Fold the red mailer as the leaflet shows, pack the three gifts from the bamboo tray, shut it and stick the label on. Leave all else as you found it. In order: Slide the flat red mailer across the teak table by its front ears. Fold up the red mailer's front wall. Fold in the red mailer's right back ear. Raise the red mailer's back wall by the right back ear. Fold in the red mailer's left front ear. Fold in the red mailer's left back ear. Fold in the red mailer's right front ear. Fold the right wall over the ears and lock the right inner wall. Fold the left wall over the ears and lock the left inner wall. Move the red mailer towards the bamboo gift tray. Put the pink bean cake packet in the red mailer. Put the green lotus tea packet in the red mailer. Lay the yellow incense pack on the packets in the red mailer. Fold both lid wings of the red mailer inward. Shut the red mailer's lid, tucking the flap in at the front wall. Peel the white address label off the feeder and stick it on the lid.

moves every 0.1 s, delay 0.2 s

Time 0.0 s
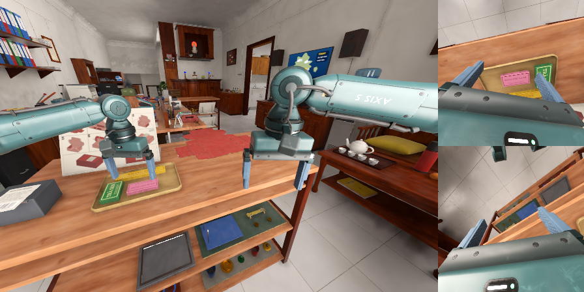C524 R533561320500600500400500502110e602517290 L437573346500600500400500503110e392530286 E502524

hold
R500498500 L500498500
R500492500e500492500 L500492500e500492500
R500485500e500484500 L500484500e500484500
R500478500e500478500 L500477500e500478500
R500473500e499476500 L500473500e501476500
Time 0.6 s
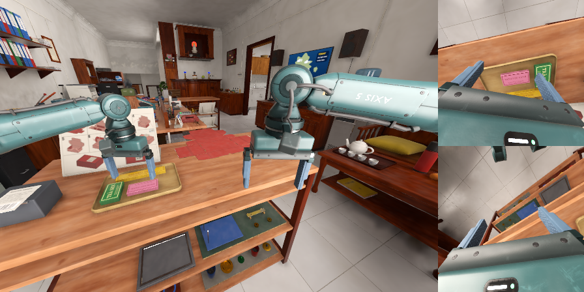C524 R533560320500600500400500502110e602517290 L437573346500600500400500503110e392529286 E502524

R500473500e499476500 L500473500e501476500
R500477500e500478500 L500477500e500478500
R500478500e500478500 L500479500e500479500
R500479500e500479500 L500480500e500479500
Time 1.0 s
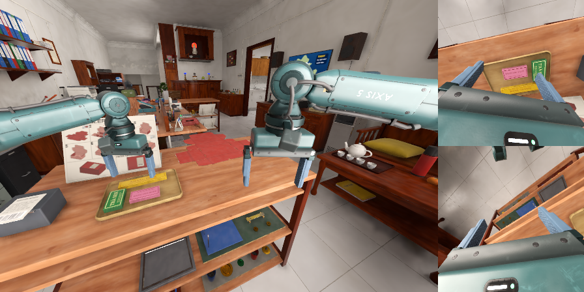C524 R533559321500600500400500501110e601518290 L437572346500600500400500503110e392530286 E502524

R500479500e500479500 L500479500e500479500
R500479500e500479500 L500479500e500479500
R500480500e500479500 L500480500e500479500
R500482500e500480500 L500482500e500480500
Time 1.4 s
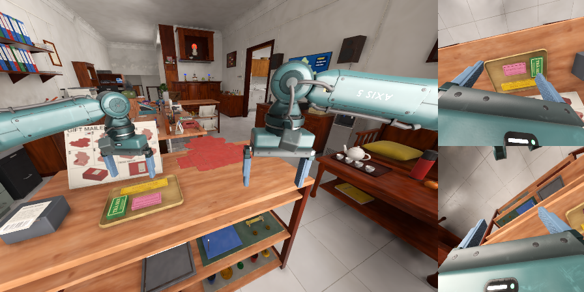C524 R533559320500600500400500502110e601516290 L437571346500600500400500503110e392529286 E502524

R500486500e501482501 L500486500e499482500
Re501490501 L500493500e499489500
hold
hold
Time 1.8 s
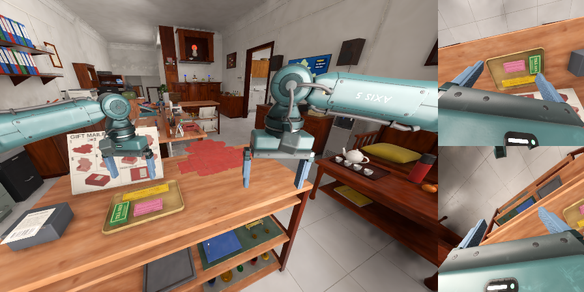C524 R533561320500600500400500502110e602517290 L437574346500600500400500503110e392530286 E502524

hold
hold
hold
B501499501
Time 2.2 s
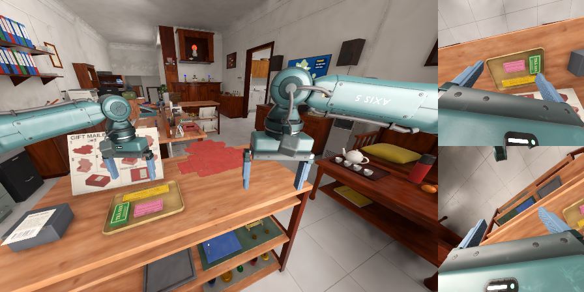C524 R533561320500600500400500502110e602517290 L437573346500600500400500503110e392529286 E502524

B503496502
B505492504
B507489506
B509486509
B511483510
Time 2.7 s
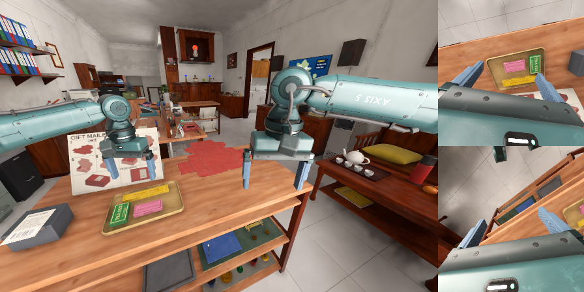C524 R533561320500600500400500502110e602517291 L437573346500600500400500503110e393529286 E502524

B513480512
B516477513
B518475515
B519473517
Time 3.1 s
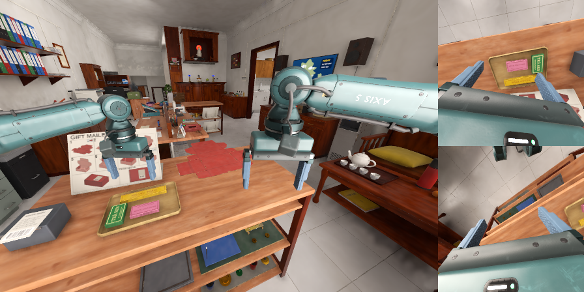C524 R533561320500600500400500502110e603517292 L437573346500600500400500503110e393529286 E502524

B520470518
B522468519
B523466520
B525464522
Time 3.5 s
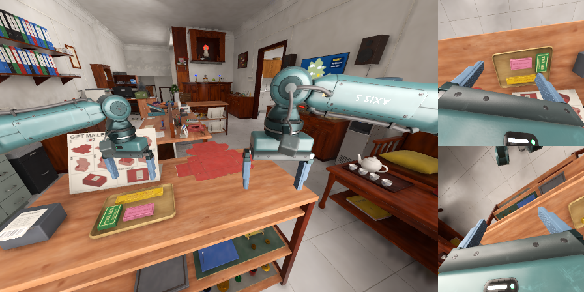C524 R533561320500600500400500502110e602517290 L437573346500600500400500503110e392529286 E502524

B526463522
B527462523
B527461524
B527460524
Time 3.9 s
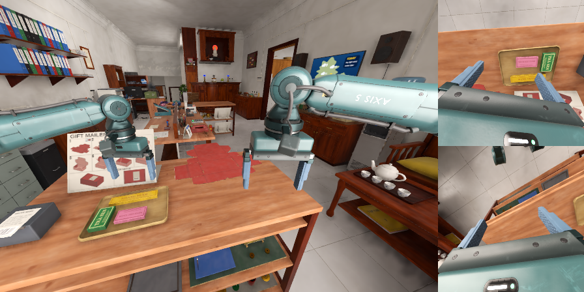C524 R533561320500600500400500502110e603517292 L437573346500600500400500503110e394529286 E502524

B528459524
B528459524
B528459525
B528460524
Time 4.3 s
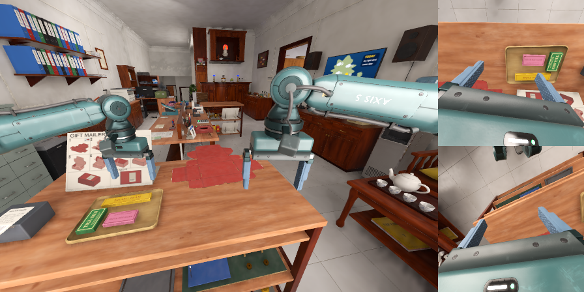C524 R533561320500600500400500502110e603517293 L437573346500600500400500503110e394529286 E502524

B528461524
B527461523
B526462523
B525463522
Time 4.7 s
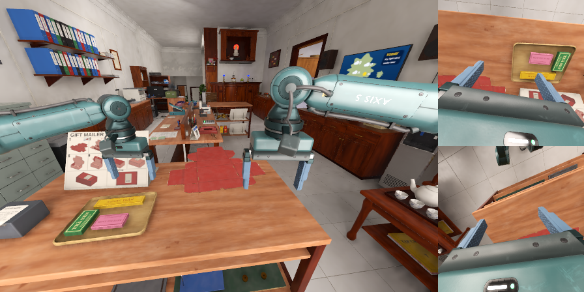C524 R533561320500600500400500502110e603517292 L437573346500600500400500503110e394529286 E502524

B524465521
B523467520
B521469519
B519472517
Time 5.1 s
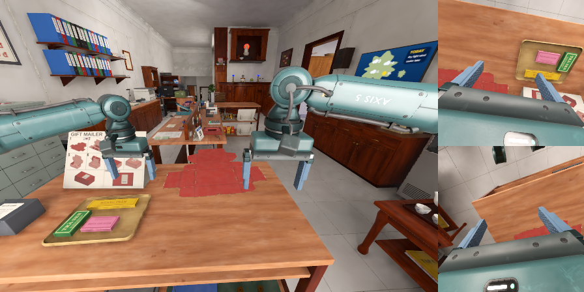C524 R533561320500600500400500502110e603517292 L437573346500600500400500503110e393529286 E502524

B518474515
B517476514
B515478513
B512482511
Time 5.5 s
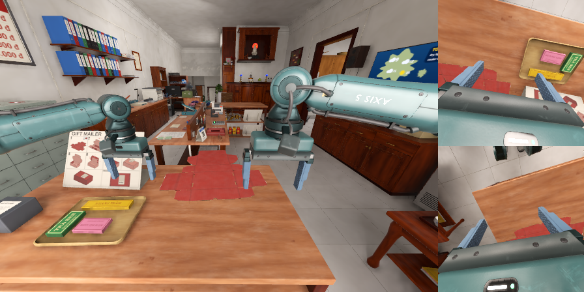C524 R533561320500600500400500502110e603517292 L437573346500600500400500503110e393529286 E502524

B510485509
B508488507
B506491506
B504494504
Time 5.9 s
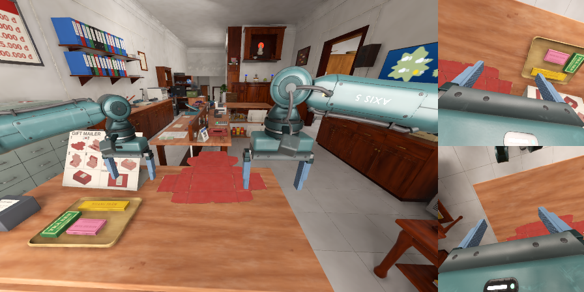C524 R533561320500600500400500502110e602517290 L437573346500600500400500503110e392529286 E502524

hold
hold
hold
E499507
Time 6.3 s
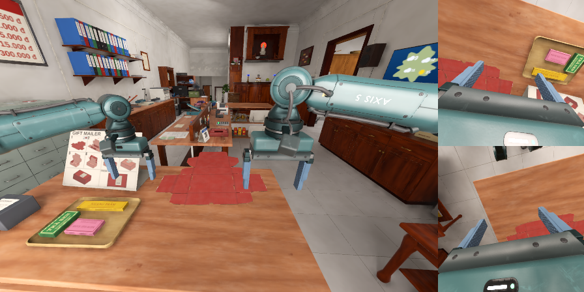C524 R533561320499600500400499502110e602517290 L437573346500600500400500503110e392529286 E502524

E497529
E495557
E493578
E493578
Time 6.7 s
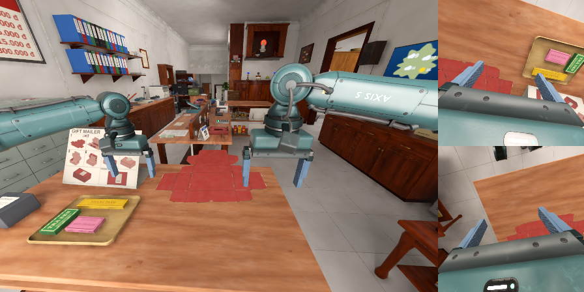C528 R533559321500600500400500501110e601516291 L436572346500600500400500502110e392528285 E502527

E495556
hold
hold
hold
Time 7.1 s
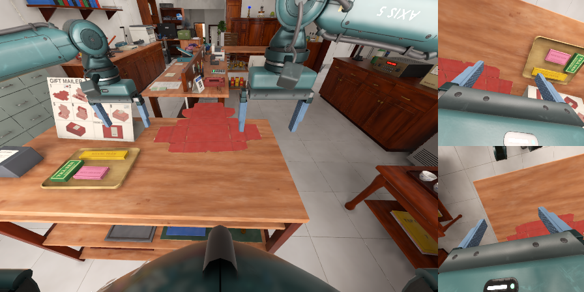C545 R530553323500600500400500498110e600510295 L433566346500600500400500500110e390522284 E500545

hold
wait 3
R499500500
R496501499498501502500
R490503498497502506500
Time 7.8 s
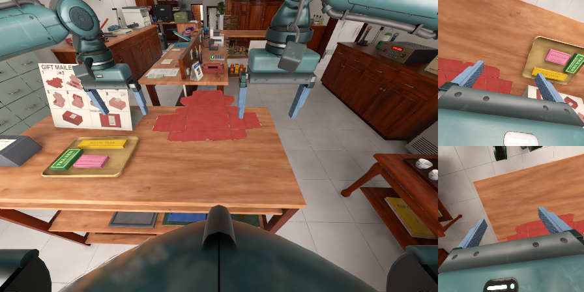C546 R530553323499600500400499498110e599509295 L433565346500600500400500500110e390522284 E500546

R485505496495503509500e500503501
R480505495493504511500e500502501
R474504494491505514500e499504503
R468502495489507517500e500507504
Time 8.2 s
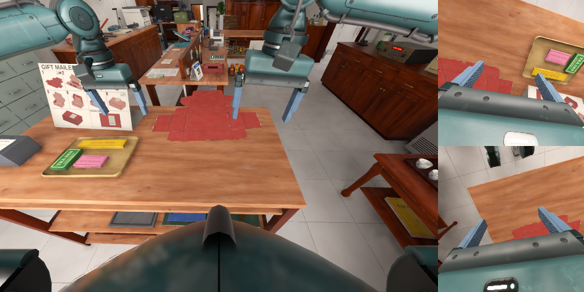C546 R523554321486599492401486504110e599511296 L433565346500600500400500500110e390522284 E500546

R464500495487509520500e499509505
R461496497485512522500e499509505
R458492501483515524500e499510505
R456487506481518526500e500512505
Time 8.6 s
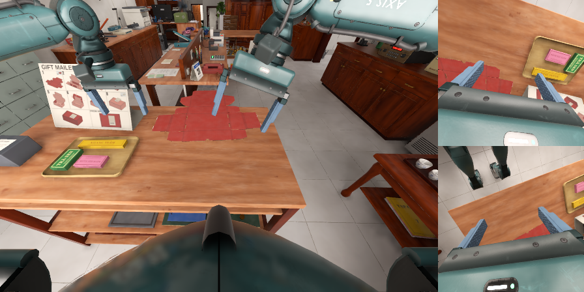C546 R507554319457587477411462523110e599514298 L433565346500600500400500500110e390522284 E500546

R457482513479521527500e499513506
R459478523477525527500e499514506
R463476534475529527500e499515506
R470476546473532527500e498515506
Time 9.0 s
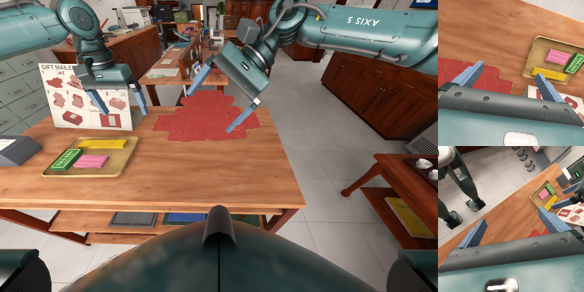C546 R490546326421556474442447562110e598519300 L433565346500600500400500500110e390522284 E500546

R479480558471534526500e498517506
R490487569470537524500e498519506
R502497578468540522500e499519505
R516509585466542520500e498518505
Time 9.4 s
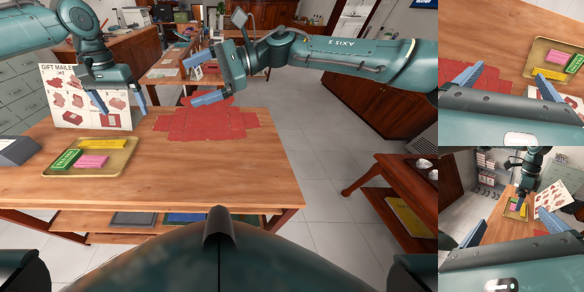C546 R482539347403523498491466594110e597525303 L433565346500600500400500500110e390522284 E500546

R529524586466543518500e499519504
R541539582465544515500
R550551574464544513500
R557560564464544511500e496518504
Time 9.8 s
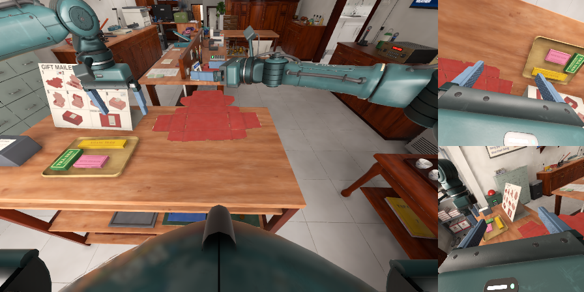C546 R492548381413511549550519585110e596533305 L433565346500600500400500500110e390521284 E500546

R561565551465544509500
R562567537466542507500
R560563524468541507500e491512504
R555556513469539507500e489512506
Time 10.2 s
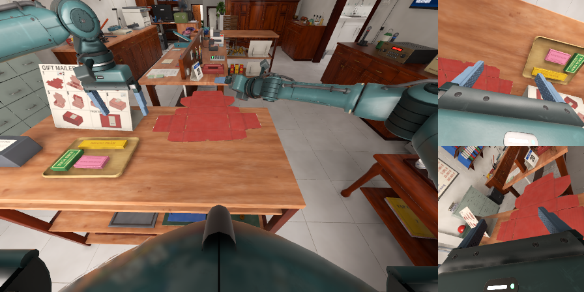C546 R519578405458540581580558513110e593539306 L433566346500600500400500500110e390522284 E500546

R548546504471537508500
R539533497473535508500
R528524492475532509500
R519516488477529509500
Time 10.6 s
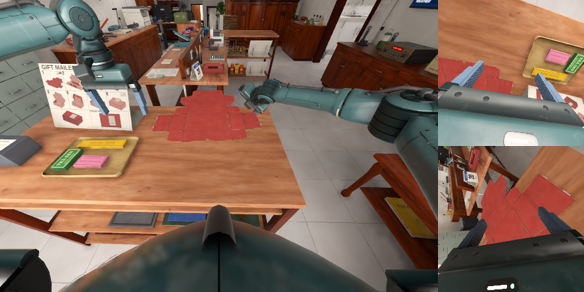C546 R537595406492570571563558449110e588542309 L433565346500600500400500500110e390522284 E500546

R512512485479527509500
R506508482480524508500
R502506481482520507500
R499504481484517507500
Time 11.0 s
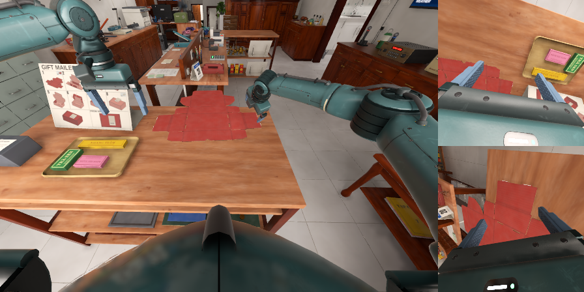C546 R542600400505588546531543415110e581543311 L433565346500600500400500500110e390522284 E500546

R497503482486514506500
R496502484488511505500
R496501488491508504500
R497501491493505503500
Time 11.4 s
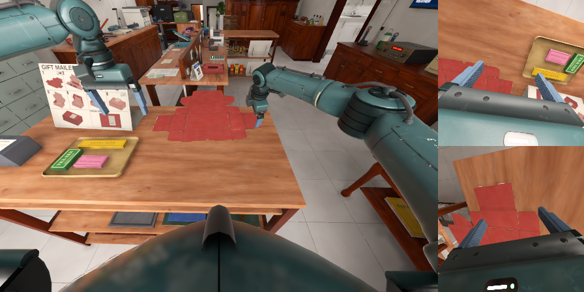C546 R541601393505595529513529405110e576543312 L433565346500600500400500500110e390522284 E500546

R499501495496503501500
R499500498
hold
hold
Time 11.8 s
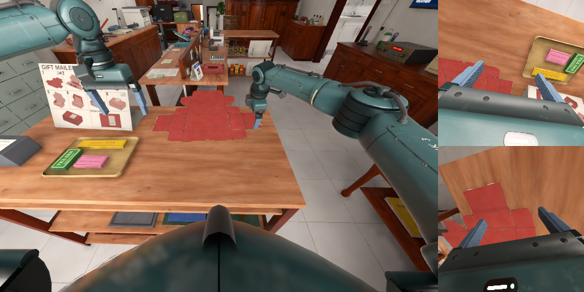C546 R540601391504597523507522403110e575543312 L433565346500600500400500500110e390522284 E500546

hold
R500502501500500500460 L501516515502499501460
R500503501500500500460 L502532530505499501460
R500505501500500500460 L503541538506499502460
R500505500500500500460 L503540539507498502460
